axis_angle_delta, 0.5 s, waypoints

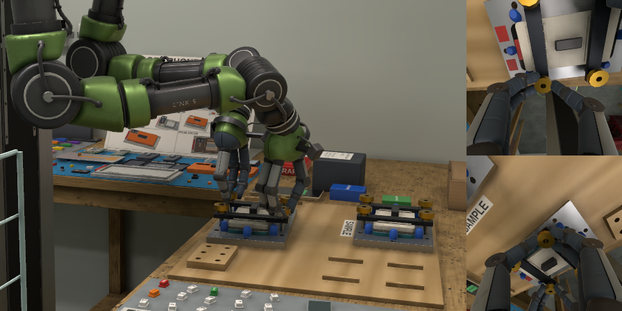R 433 43 64, -1 1 -100, -54 -84 -1, 17, tips 0 -17 144, 12 18 146, -12 17 146. L 315 114 64, 0 0 -100, -14 -99 0, 17, tips 0 18 143, 12 -15 146, -12 -17 146. Base. Camera 669 -1224 411, -25 95 -20, 97 26 3

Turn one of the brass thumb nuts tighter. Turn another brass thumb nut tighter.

right position: -0.3 0.1 0.1; rotation: -0.01 -0.02 1.00 32.4; gripper: 2.1; thumb: 0.0 -0.2 0.0; index: 0.0 0.3 0.0; middle: 0.0 0.2 0.0
left position: 0.0 0.0 0.1; rotation: 0.00 0.00 1.00 33.8; gripper: 2.1; thumb: 0.0 0.2 0.0; index: 0.0 -0.2 0.0; middle: 0.0 -0.1 0.0
base: 0.0 0.0 0.0
